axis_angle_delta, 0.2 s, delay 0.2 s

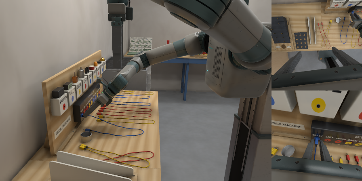R 730 -167 87, 70 -8 -71, -11 -99 0, 24. L 532 228 456, 0 0 -100, 0 -100 0, 128. Base. Camera 492 925 583, -2 -95 -31, -100 2 1

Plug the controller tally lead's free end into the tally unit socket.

right position: -5.4 3.4 2.6; rotation: -0.03 -0.11 -0.99 3.6
left position: 0.0 0.0 0.0; rotation: 0.29 -0.96 -0.05 0.1
base: 0.0 0.0 0.0
